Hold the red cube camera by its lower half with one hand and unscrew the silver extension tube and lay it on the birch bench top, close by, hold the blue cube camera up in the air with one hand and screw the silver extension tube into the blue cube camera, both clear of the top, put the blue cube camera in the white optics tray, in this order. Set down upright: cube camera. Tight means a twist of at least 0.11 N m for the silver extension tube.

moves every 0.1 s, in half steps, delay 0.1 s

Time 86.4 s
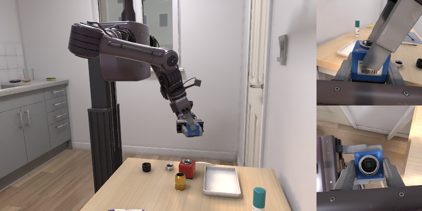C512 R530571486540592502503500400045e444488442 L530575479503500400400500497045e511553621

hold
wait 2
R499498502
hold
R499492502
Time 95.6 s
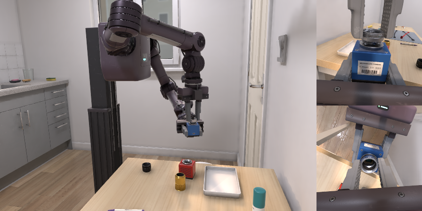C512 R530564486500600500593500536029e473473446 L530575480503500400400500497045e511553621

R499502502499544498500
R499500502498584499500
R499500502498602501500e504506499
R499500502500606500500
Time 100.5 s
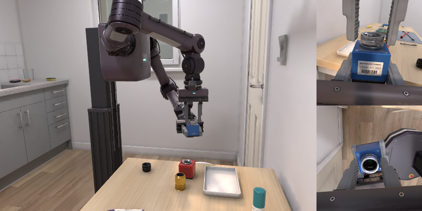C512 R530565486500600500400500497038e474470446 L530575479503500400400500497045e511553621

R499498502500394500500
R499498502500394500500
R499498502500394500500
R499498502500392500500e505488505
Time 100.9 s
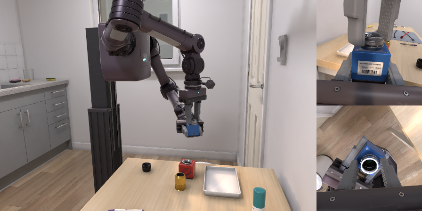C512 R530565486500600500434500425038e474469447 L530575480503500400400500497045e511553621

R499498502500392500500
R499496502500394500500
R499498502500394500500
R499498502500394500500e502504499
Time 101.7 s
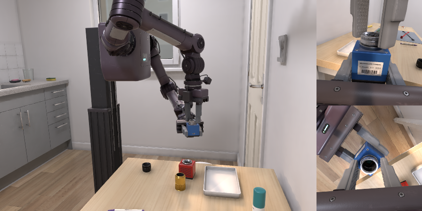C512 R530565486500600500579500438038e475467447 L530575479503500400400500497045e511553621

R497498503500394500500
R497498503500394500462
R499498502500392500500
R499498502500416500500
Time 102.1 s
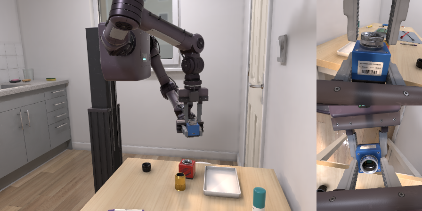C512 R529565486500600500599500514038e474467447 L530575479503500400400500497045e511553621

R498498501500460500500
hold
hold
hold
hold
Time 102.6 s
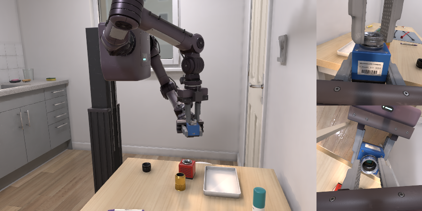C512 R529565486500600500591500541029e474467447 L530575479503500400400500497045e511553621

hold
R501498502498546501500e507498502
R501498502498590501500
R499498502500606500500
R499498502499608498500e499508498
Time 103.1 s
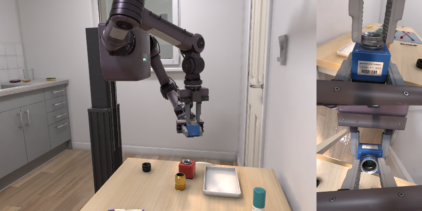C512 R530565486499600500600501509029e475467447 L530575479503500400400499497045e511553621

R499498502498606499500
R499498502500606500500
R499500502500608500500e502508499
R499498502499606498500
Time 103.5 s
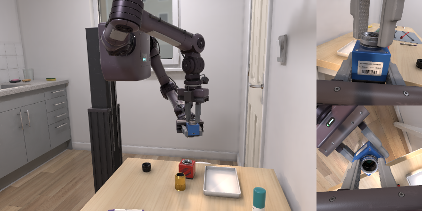C512 R530565486500600500575500434029e474469447 L530575479503500400400500497045e511553621

R499498502498606499500
R499498502500608500500
R499498502500608500500e502504499
R499498502498606501500
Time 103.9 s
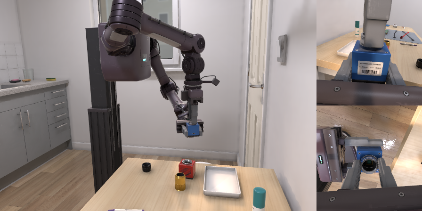C512 R530565486500600500503500400029e474471446 L530575480503500400400500497045e511553621

R497498503498606501500
R497500503499606498500
R499498502499608498500e502504501
R499498502500608500500
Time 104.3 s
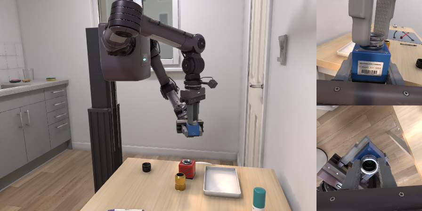C512 R530565486500600500430500429029e473473446 L530575480503499400400500497045e511553621

R499498504500606500500
R499498504500606500500
R499498502500608500500e505500503
R499498502500608500500
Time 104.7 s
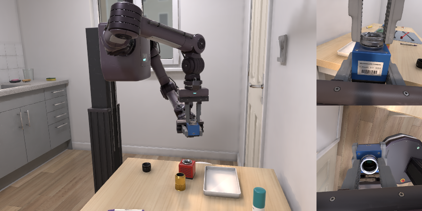C512 R530565486500600500400500502029e473475445 L530575480503499400400500497045e511553621

R499498504500606500500
R499498504500606500500e504504501
R499498502500606500500e502490501
R499498502499608498500
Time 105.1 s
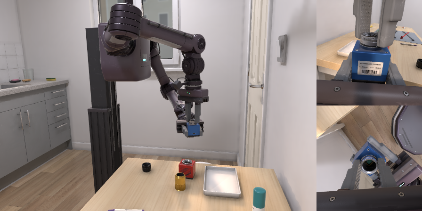C512 R530565486500600500433500574029e473475445 L530575480503499400400499497045e511553621

R499498502498608499500
R499500502500606500500e502504499
R501500502500606500500
R501498502500600500510
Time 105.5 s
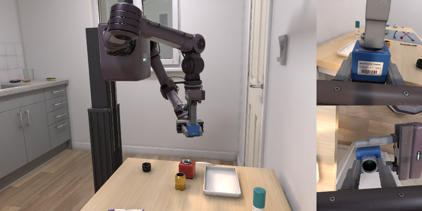C512 R529566486500600500508500600029e473475445 L530575480503500400400500497045e511553621

R499498502499562498509
R499498502498522499500
hold
R501500502500500500500
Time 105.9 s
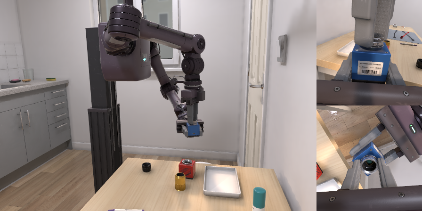C512 R529565486500600500553500585029e473476445 L530575479503500400400500497045e511553621

hold
R499498502500492500500
R497498503500454500500e502492501
R497498503500414500500
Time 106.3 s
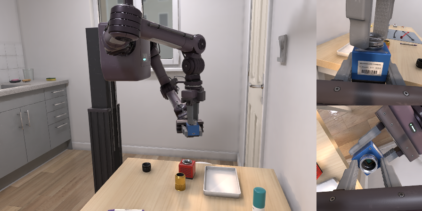C512 R530566486500600500551500586038e473476445 L530575479503500400400500497045e511553621

R499498502500396500500
R499498502500394500500e502492501
R499498502500394500500
R499498502498394501500
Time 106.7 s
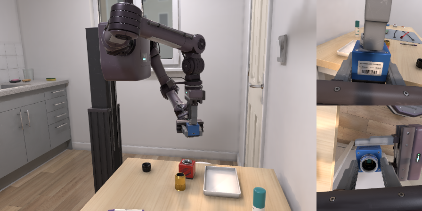C512 R530566486500600500482500598038e473474445 L530575479503500400400500497045e511553621

R499498502500392500500e505492503
R498498501500392500500
R498496501500394500500
R499498502500394500500e505488505
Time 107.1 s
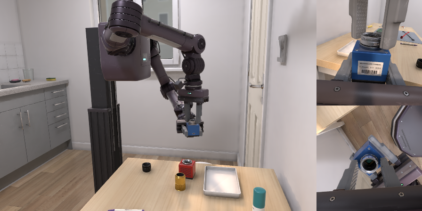C512 R530566486500600500416500554038e474473446 L530575479503500400400500497045e511553621

R499498502500394500500
R499498502500392500500
R497498503500392500500
R499498502500394500500e505490503
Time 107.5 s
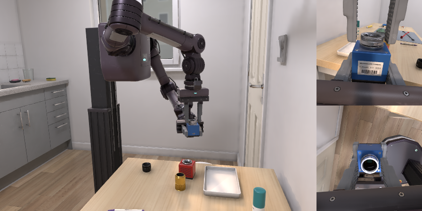C512 R530565486499600500403499477038e474471446 L530575479503500400400500497045e511553621

R499498502500394500500
R499498502500394500500
R499498502500392500500e503490503
R499498502500392500500
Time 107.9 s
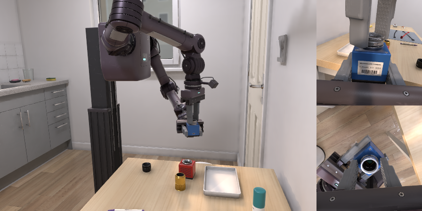C512 R530565486499600500450499413038e474470447 L530575479503500400400500497045e511553621

R499496502500394500500
R499498502500394500500e502492501
R499498502500392500500
R499498502500392500500
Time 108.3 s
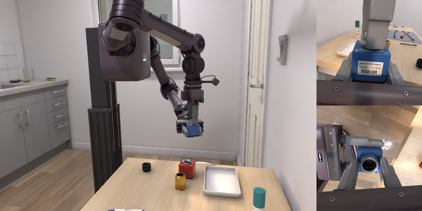C512 R530565486500600499529500404038e475467447 L530575479503500400400500497045e511553621

R499498502500394500500
R499498502500394500500
R499498502500394500500
R496498501501392502462
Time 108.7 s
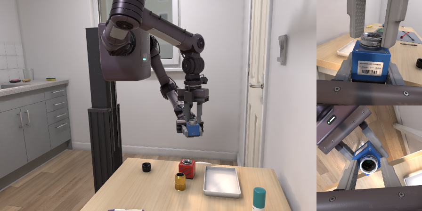C512 R530565486500600499589500455038e475466447 L530575479503500400400500497045e511553621

R496498501501392502500
R499498502500400500500
R499498502500438500500
hold
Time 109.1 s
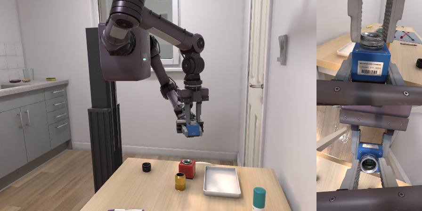C512 R530565486500600500595500532029e475465448 L530575479503500400400500497045e511553621

hold
hold
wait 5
R496498501
hold
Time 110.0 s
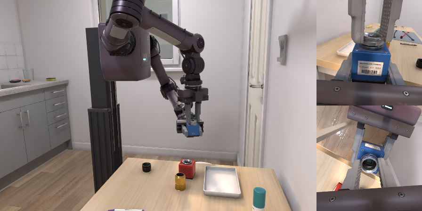C512 R530565486500600500591501541029e475465448 L530575479503500400400500497045e511553621

hold
hold
R499498502500544500500
R499498502500590500500e502504499
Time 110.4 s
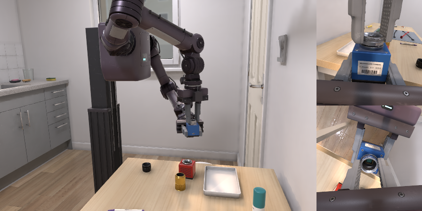C512 R529565486500600500591500541029e474465448 L530575479503500400400500497045e511553621

R499498502500606500500
R499498502500606500500
R498498501498606499500
R498498501498608499500e502506499
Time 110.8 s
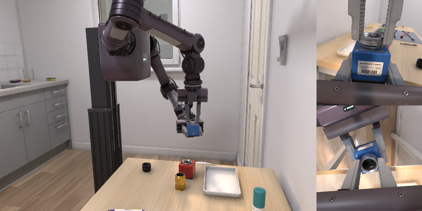C512 R529565486499600500595501469029e474467447 L530575479503500400400500497045e511553621

R499498502499608498500
R499498502499606498500
R499498502498606501500
R498498501498608501500e504504501
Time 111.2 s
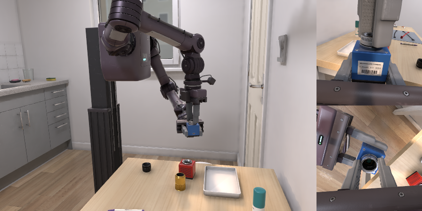C512 R529565486500600500543500409029e474470446 L530575479503500400400500497045e511553621

R498498501498608499500
R498498501498606499500
R498498501498606499500e502506499
R498498501498608501500
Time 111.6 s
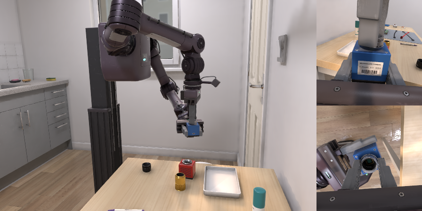C512 R529565486500600500463500407029e473471446 L530575479503500400400500497045e511553621

R499498502498608501500
R499500502498606501500e504506499
R498498501498606501500
R498498501498608501500
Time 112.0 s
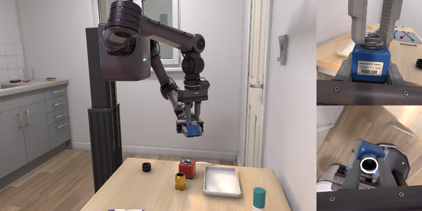C512 R529565486500600500407500463029e473473445 L530575479503500400400500497045e511553621

R498498501498608501500e504502501
R498500501498606501500
R498498501498606501500
R498498501498608501500e504504501
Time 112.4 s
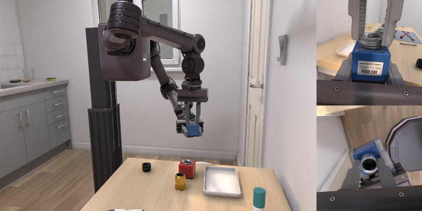C512 R529565486500600500409500541029e473474445 L530575479503500400400500497045e511553621

R498498501500608500500
R498498501500608500500e502500501
R496498501498606501500e505488503
R499498502498606501500
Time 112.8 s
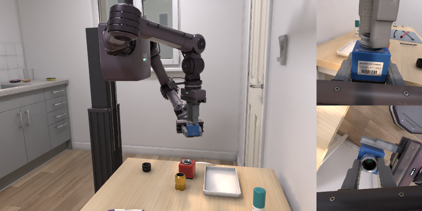C512 R529565486500600500468500595029e473475445 L530575479503500400400500497045e511553621

R499498502498608501500
R498498501500600500510e500502500
R496498501499562498509
R496498501
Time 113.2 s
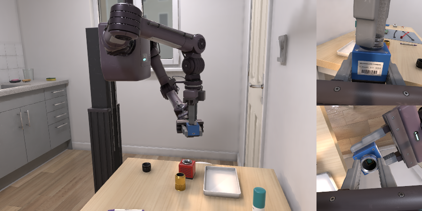C512 R530566486500600500545500589029e473475445 L530575479503500400400500497045e511553621

R499498502498502501500
hold
hold
R499498502500492500500
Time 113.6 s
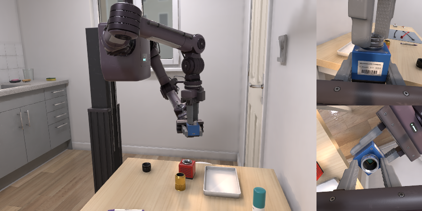C512 R529566486500600500553501585038e473475445 L530575480503500400400500497045e511553621

R497498503500456500500
R497498503500416500500
R499498502500396500500e502492501
R499498502500392500500
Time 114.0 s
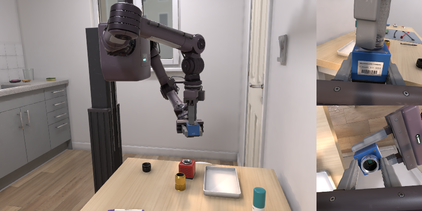C512 R529566486500600500523500597038e473475445 L530575479503500400400500497045e511553621

R499498502500392500500
R499498502500394500500e502492501
R499498502500394500500
R499498502500392500500
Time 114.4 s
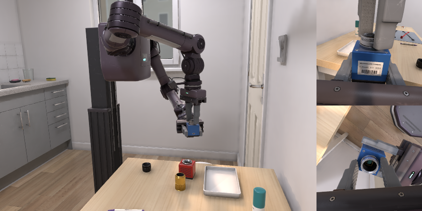C512 R529565486500600500437500577038e473473446 L530575479503500400400500497045e511553621

R499498502500394500500e505488505
R499498502500394500500
R499496502500392500500
R497498503500392500500
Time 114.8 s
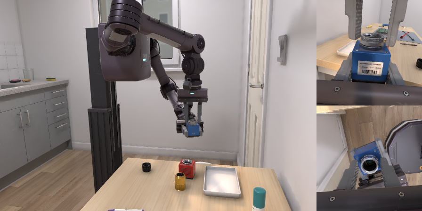C512 R529565486500600500402500517038e473471446 L530575479503500400400500497045e511553621

R499498502500394500500e505490503
R499498502500394500500
R499498502500394500500
R499498502500392500500e503490503
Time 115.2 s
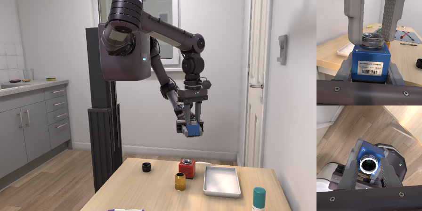C512 R529565486499600500420500440038e474469446 L530575479503500400400500497045e511553621

R499498502499392498500
R499498502500394500500
R498498501500394500500e505488505
R498498501500394500500
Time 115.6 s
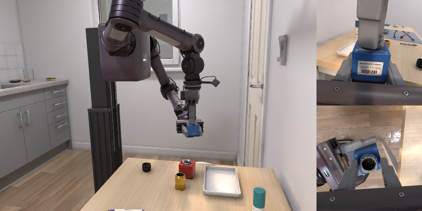C512 R529565486500600500489500401038e474468447 L530575479503500400400500497045e511553621

R499498502500392500500e502504499
R497498503500392500500
R499498502500394500500
R499496502500394500500
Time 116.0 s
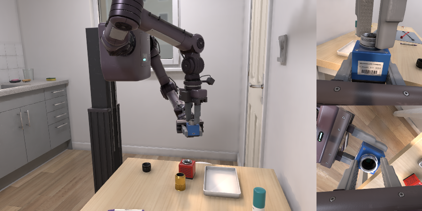C512 R529565486500600500565500424038e474467447 L530575479503500400400500497045e511553621

R499498502500394500500
R499498502500394500462e502506499
R499498502500392500500
R499498502500400500500
